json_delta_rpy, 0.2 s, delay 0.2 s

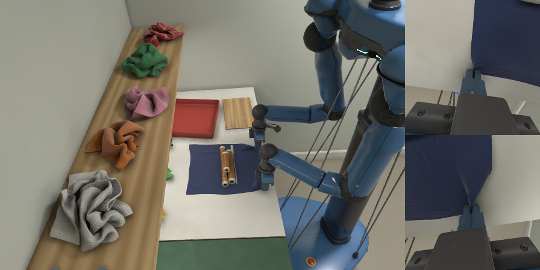R 273 -260 775, 1 1 -100, -16 -99 -1, 4. L 314 -13 775, 0 -1 -100, -17 -99 1, 2. Base. Camera 630 750 1855, -6 -73 -68, -98 16 -8

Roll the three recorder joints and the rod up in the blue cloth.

{"right": {"position": {"x": 4.7, "y": 0.1, "z": 11.9}, "grip": 0.07}, "left": {"position": {"x": 4.8, "y": -1.5, "z": 11.4}, "grip": 0.06}}
